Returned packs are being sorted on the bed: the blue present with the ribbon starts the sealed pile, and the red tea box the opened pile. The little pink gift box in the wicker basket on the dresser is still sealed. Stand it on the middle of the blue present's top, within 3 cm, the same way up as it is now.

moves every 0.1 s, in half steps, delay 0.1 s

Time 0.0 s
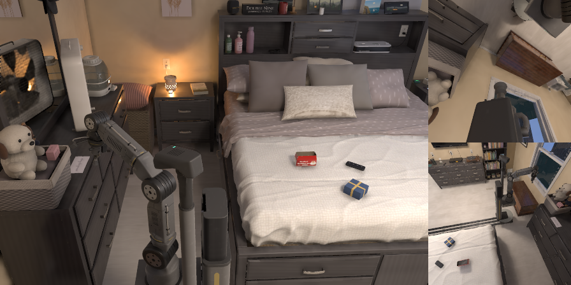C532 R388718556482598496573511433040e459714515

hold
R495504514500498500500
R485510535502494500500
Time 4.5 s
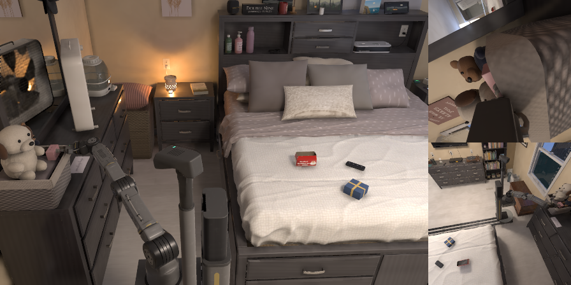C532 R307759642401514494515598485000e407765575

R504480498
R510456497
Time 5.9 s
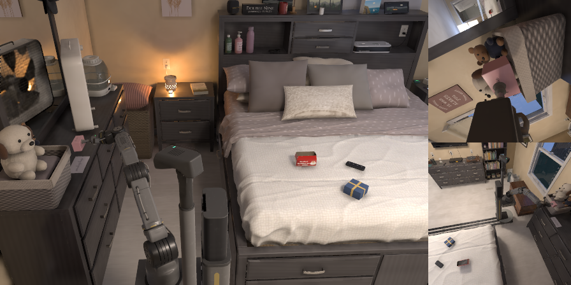C532 R341746644402520494520597485000e425740567

hold
B498500497
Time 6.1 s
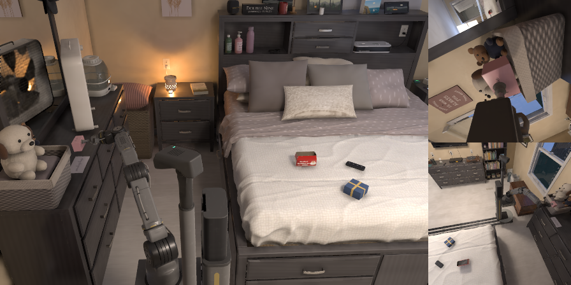C532 R341746644402520494521597485000e425740567

B493500490
B488500482
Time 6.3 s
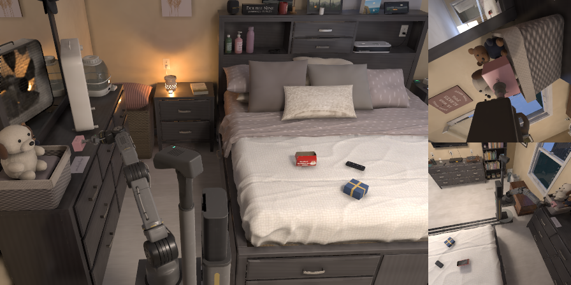C532 R342746645402520495521597485000e425740567

B483500475
B477499468
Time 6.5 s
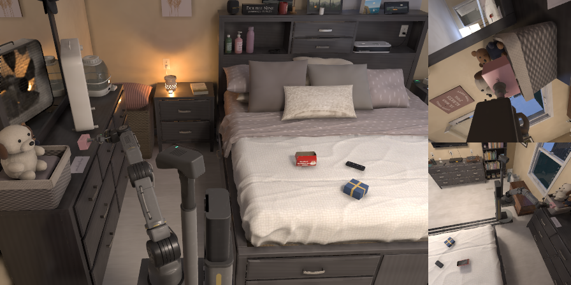C532 R350746649402520498520597484000e429740568

B471499460
B466498454
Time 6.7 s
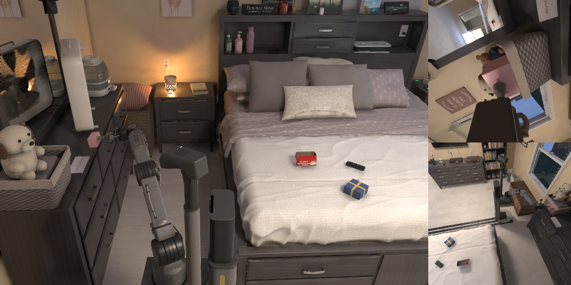C532 R362746656402520503519597483000e436740571

B462495448
B457494442
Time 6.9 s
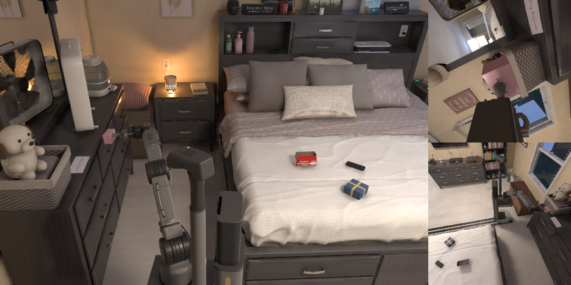C532 R381746664403520510518597482000e447740574

B451492436
B447487432
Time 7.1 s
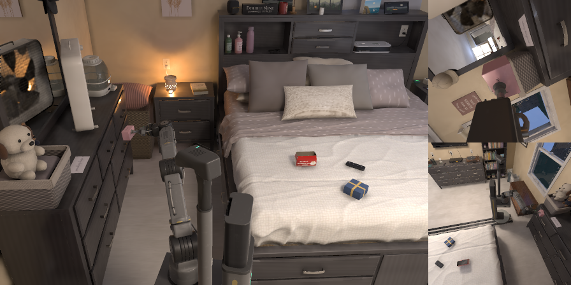C532 R405746674404520519516597480000e462740577

B444483428
R502500500 B441480425
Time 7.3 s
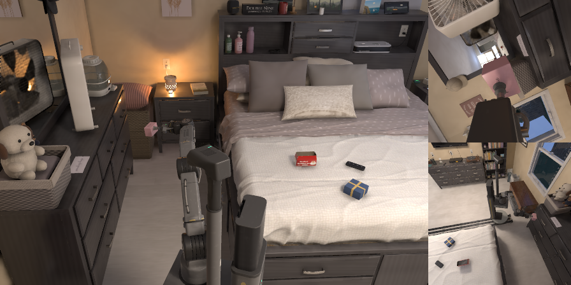C532 R435746684407520529514597479000e480740581

B439475422
B439470420
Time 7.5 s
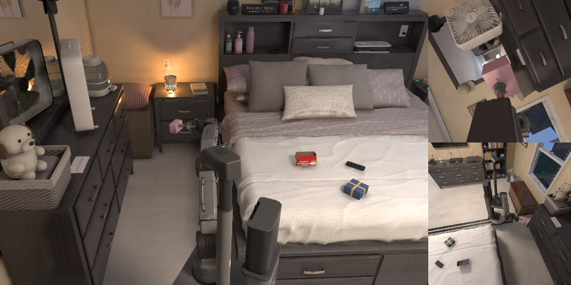C532 R469746692411520540511597477000e501740584

B439466418
B440462417
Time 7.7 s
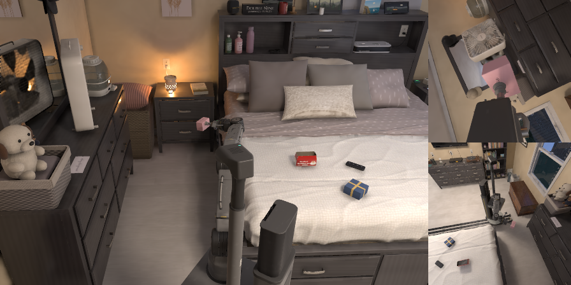C532 R506746699416520551508597476000e525740587

B443458418
B447455418
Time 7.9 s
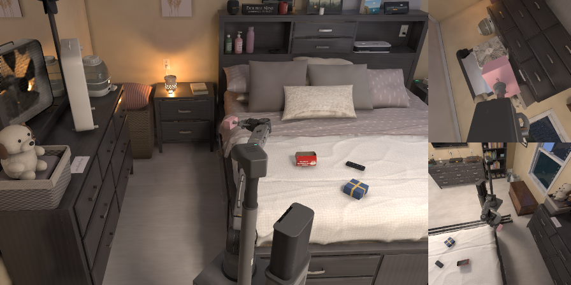C532 R545746702423520561505597475000e549740589

B451453419
B455452422
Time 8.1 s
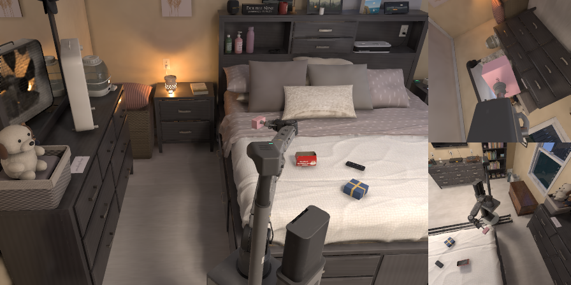C532 R583746703432520570502597475000e573740589

B461451425
B466452428
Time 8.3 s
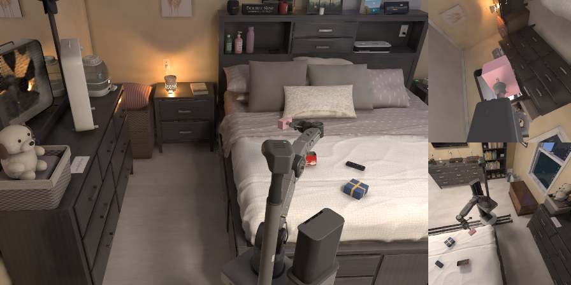C532 R619746700441520578499597475000e596740588

B471455433
B476457437
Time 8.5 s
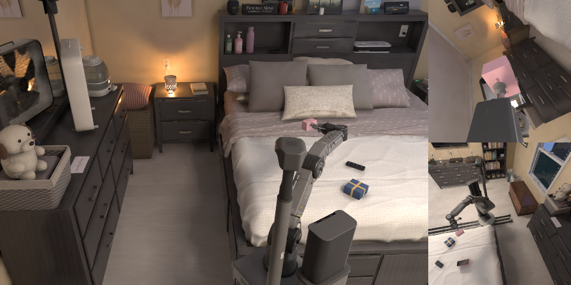C532 R651746696449520584496597475000e616740587

B480460442
B484465448
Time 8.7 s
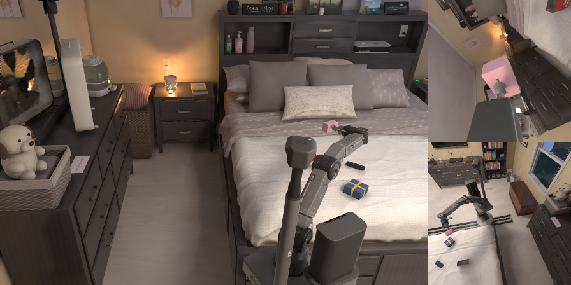C532 R677746691458520588494597475000e634740585

B488469454
B492474461
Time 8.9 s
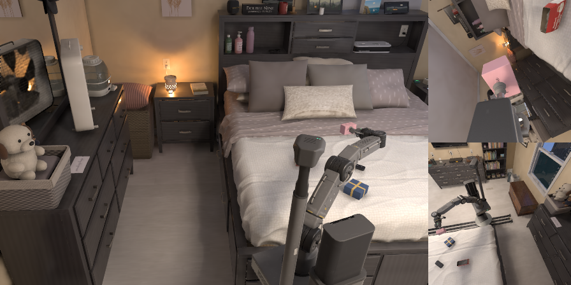C532 R698746685464520591492597476000e647740583

B493478468
B495483475
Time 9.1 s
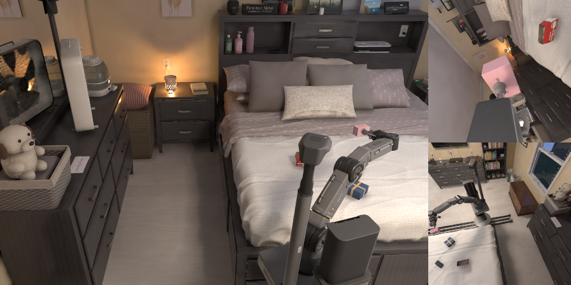C532 R713746681470520593491597476000e657740581

B497488482
B499494490
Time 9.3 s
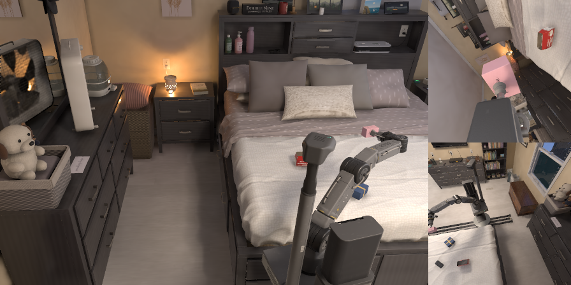C532 R722746678473520594490597477000e664740580

hold
hold
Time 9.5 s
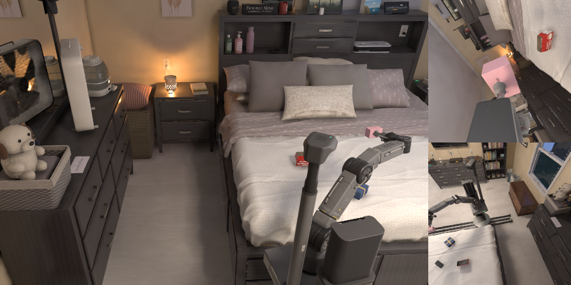C532 R725746677474520595490597477000e666740579

hold
hold
